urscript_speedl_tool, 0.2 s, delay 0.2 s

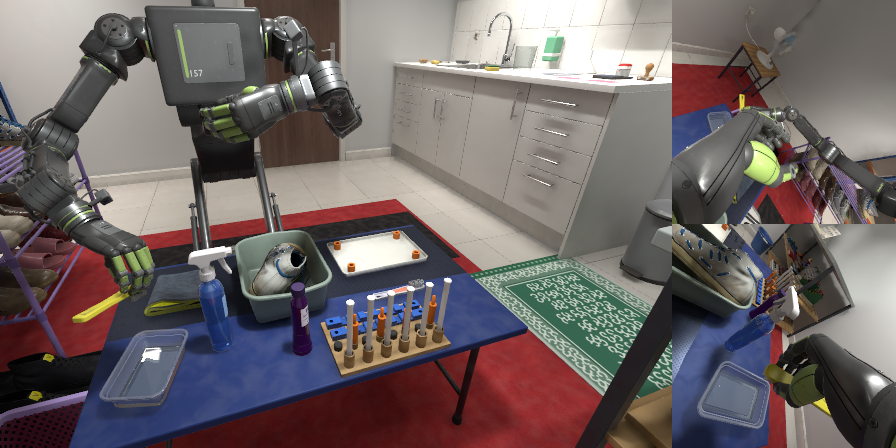R -396 416 534, 11 96 -25, 99 -13 -7, 16, tips 13 32 124, 24 62 125, 4 63 125, -13 62 122, -28 60 110. L -234 112 690, -88 14 45, 40 -30 87, 33, tips 15 -23 124, 21 -70 126, 4 -71 125, -12 -71 121, -28 -73 109. Base. Camera 631, 0 47 88, 100 0 0

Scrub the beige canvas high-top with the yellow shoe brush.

speedl(in_tool([0.000, 0.000, 0.000, 0.00, 0.00, 0.00]), a=5) # right
rq_move(253) # right
set_thumb([0.000, 0.000, 0.000]) # right
set_index([0.000, 0.000, 0.000]) # right
set_middle([0.000, 0.000, 0.000]) # right
set_ring([0.000, 0.000, 0.000]) # right
set_little([0.000, 0.000, 0.000]) # right
speedl(in_tool([0.000, 0.004, -0.002, 0.00, 0.00, 0.00]), a=5) # left
rq_move(167) # left
set_thumb([0.000, 0.000, 0.000]) # left
set_index([0.000, 0.000, 0.000]) # left
set_middle([0.000, 0.000, 0.000]) # left
set_ring([0.000, 0.000, 0.000]) # left
set_little([0.000, 0.000, 0.000]) # left
set_base([0.000, 0.000, 0.00])
